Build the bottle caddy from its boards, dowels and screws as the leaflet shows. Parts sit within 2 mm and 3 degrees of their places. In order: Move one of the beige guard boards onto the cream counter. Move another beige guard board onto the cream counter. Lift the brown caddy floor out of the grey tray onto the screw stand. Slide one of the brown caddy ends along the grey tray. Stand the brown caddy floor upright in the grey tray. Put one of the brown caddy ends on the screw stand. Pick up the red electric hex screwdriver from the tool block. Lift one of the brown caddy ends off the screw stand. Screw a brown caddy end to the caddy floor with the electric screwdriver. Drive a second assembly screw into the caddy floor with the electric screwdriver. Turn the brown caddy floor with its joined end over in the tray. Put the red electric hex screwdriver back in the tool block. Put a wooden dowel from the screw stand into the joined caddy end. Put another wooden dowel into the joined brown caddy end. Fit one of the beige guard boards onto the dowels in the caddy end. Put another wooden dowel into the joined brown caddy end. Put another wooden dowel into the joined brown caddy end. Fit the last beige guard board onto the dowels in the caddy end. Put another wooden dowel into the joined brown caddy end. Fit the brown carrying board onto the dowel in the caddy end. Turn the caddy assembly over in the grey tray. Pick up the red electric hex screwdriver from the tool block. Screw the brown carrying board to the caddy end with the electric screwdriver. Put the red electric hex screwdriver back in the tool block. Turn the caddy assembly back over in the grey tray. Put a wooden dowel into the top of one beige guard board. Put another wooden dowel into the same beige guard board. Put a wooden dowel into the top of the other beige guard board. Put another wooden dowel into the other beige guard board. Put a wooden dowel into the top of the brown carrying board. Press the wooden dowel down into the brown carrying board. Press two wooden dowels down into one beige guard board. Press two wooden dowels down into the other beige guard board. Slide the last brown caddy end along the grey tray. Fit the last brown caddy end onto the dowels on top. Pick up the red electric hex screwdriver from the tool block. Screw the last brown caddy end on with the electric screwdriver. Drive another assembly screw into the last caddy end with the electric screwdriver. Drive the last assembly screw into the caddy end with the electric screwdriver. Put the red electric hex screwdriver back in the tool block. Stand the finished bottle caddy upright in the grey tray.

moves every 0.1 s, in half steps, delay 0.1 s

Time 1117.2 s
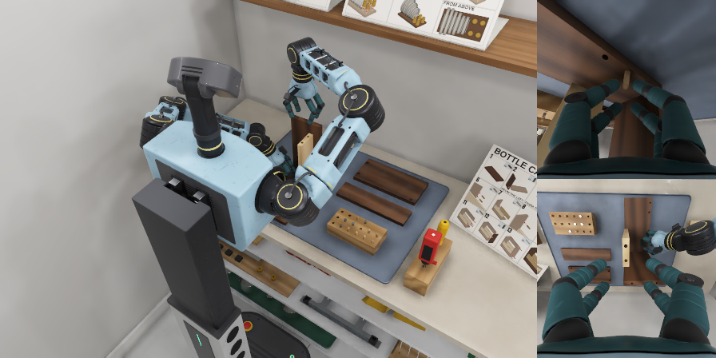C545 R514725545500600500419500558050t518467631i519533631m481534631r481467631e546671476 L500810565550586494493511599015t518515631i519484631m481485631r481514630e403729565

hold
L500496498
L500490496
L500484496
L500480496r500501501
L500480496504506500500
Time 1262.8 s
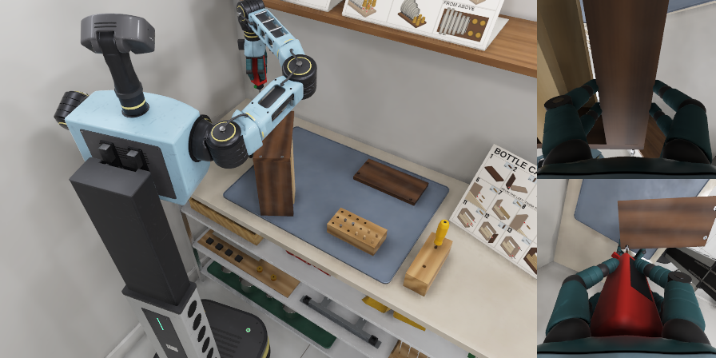C545 R479709584500600501488501401016t520484628i519516629m481517629r481482630e511672516 L477780580599500490510500599062t519538630i519459631m481459631r481538631e369744544

R502520500
R502520500
R500520498
R500520498
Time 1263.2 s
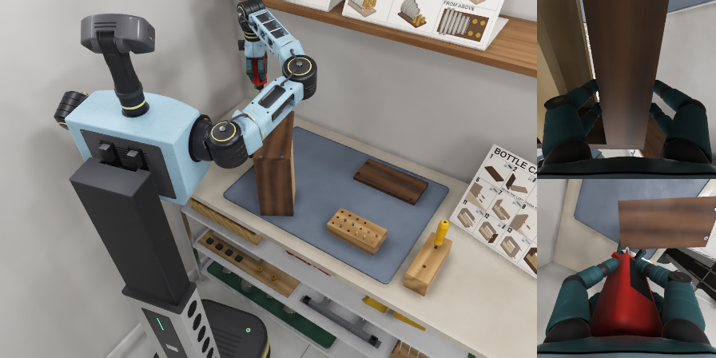C545 R479710584500600501488501401016t520484629i519516629m481517629r481482630e511672516 L477780580599500490510500599062t519538630i519459631m481459631r481538631e369744544

R500520498
R502520500
R502520500
R502520500
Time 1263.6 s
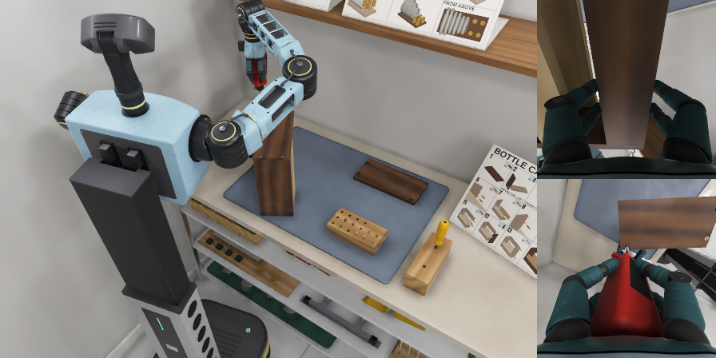C545 R479710584500600501488501401016t520484629i519516629m481517629r481482630e511672516 L477780580599500490510500599062t519538630i519459631m481459631r481538631e369744544

R500520498
R500520498
R502520498
R502520500
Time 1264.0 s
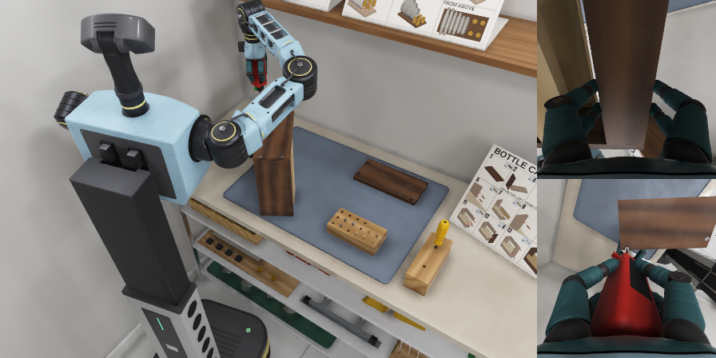C545 R479711584500600501489501401016t520484628i519516629m481517629r481482630e511673516 L477780580599500489511500599062t519538630i519459631m481459631r481538631e369744544

R502520500
R502522500
hold
L500498498500498500500
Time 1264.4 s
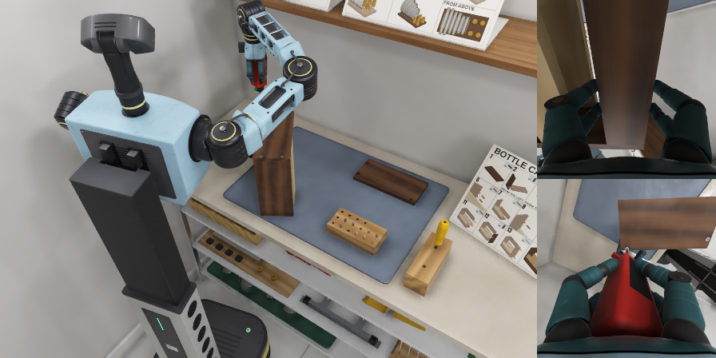C545 R479712584500600501489501401016t520484629i519516629m481517629r481482630e511673516 L477780580599500489511500599062t519538630i519459631m481459631r481538631e369744545

R502520500
R502520500
R502520500
R502520498
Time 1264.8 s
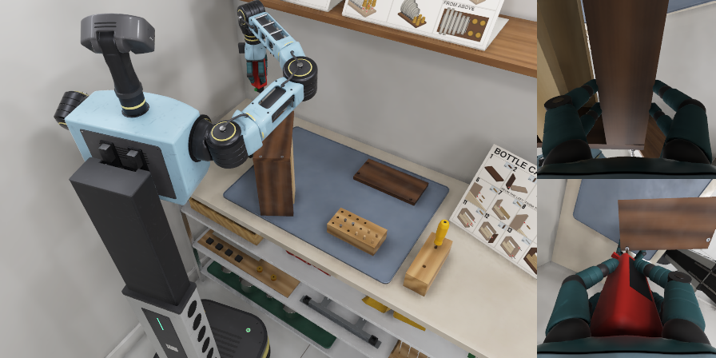C545 R479712584500600501489501401016t520483629i519516629m481518629r481482630e511673516 L477780580599500489511500599062t519538630i519459631m481459631r481538631e369744545

R502520498
R502520498
R502520500
R502520500
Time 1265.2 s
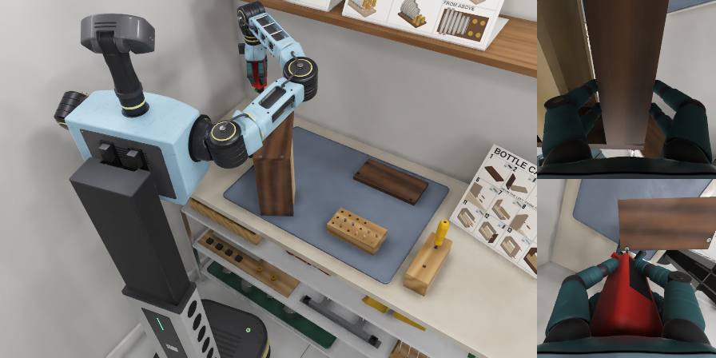C545 R479713584500600501489501401016t520483628i519516629m481518629r481482630e512674516 L477780580599500489511500599062t519538630i519459631m481459631r481538631e369744545

R502522500
hold
hold
R502522500
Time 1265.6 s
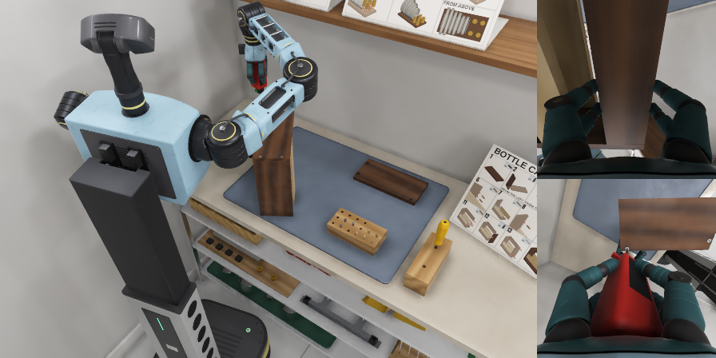C545 R479713584500600501490501401016t520483628i519516629m481518629r481482630e512674516 L477780580599500489511500599062t519538630i519459631m481459631r481538631e369744545

hold
R502522500
R502522498
hold
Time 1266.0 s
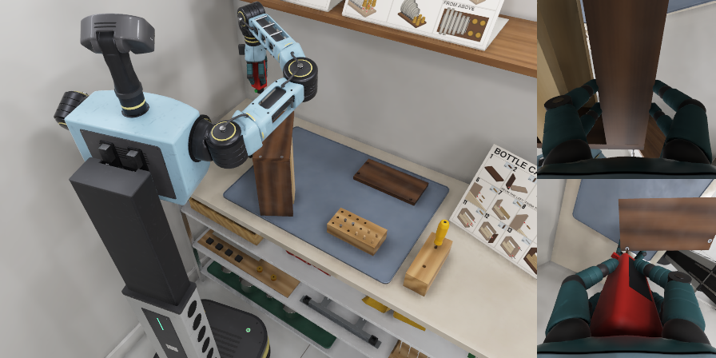C545 R479713584500600501490501401016t520483628i519516629m481518629r481482630e512674516 L477780580599500489511500599062t519538630i519459631m481459631r481538631e369744545

hold
hold
hold
R502518500
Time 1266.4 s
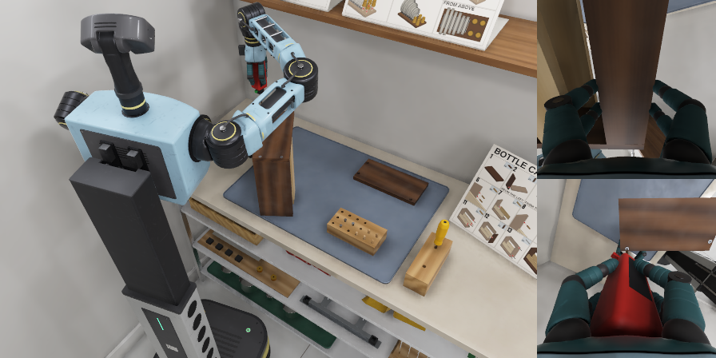C545 R479714584500600501490501401016t520483628i519516629m481518629r481482630e512674516 L477780580599500489511500599062t519538630i519459631m481459631r481538631e369744545

hold
hold
hold
R502518498
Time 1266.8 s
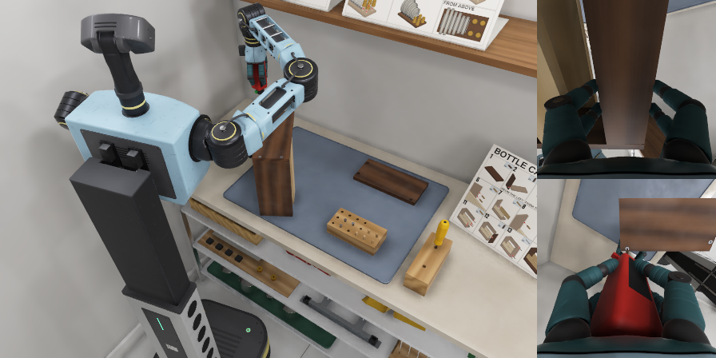C545 R479714584500600501490501400016t520483628i519516629m481518629r481482630e512674516 L477780580599500489511500599062t519538630i519459631m481459631r481538631e369744545

R502520498
R502520498
R502520498
R502522498
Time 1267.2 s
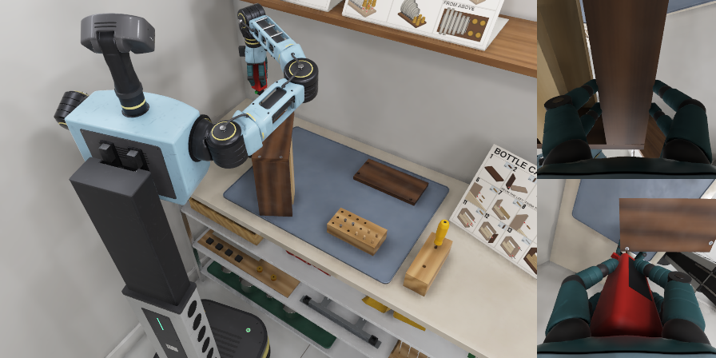C545 R479715584500600501490501400016t520483628i519516629m481518629r481482630e512674516 L477780580599500488512500599062t519538630i519459631m481459631r481538631e369744545

hold
R502522500
L500498498
R502522500
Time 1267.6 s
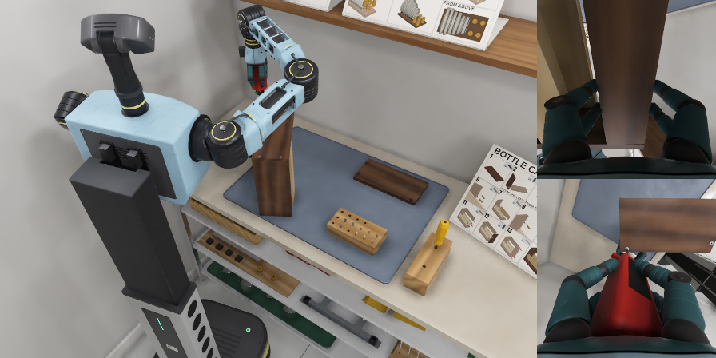C545 R479715584500600501491501400016t520483628i519516629m481518629r481482630e512675516 L477780580599500488512500599062t519538630i519459631m481459631r481538631e369744545

hold
R502522498
hold
R502522498
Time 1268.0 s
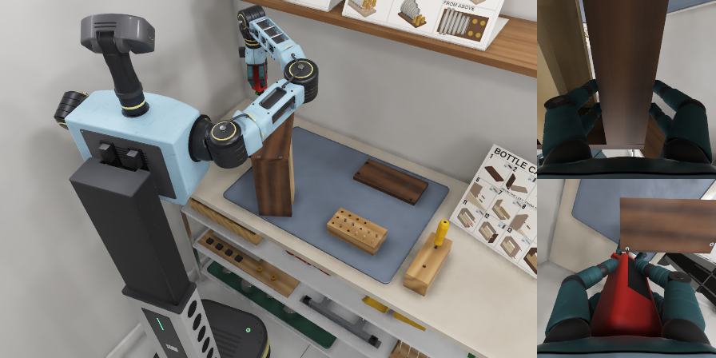C545 R479716584500600501491501400017t519483628i519516629m481518629r481482630e512675516 L477780580599500488512500599062t519538630i519459631m481459631r481538631e369744545

hold
hold
R502524500
hold
hold
R504522500
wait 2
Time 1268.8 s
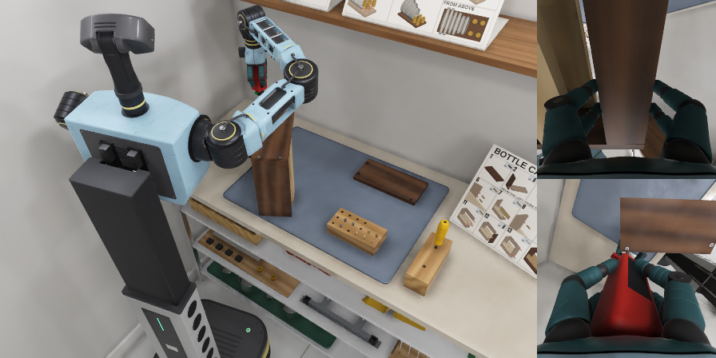C545 R479716584500600501492501400016t519483628i519516629m481518629r481482630e512675516 L477780580599500488512500599062t519538630i519459631m481459631r481538631e369744545

R502524498
hold
hold
R504522500
hold
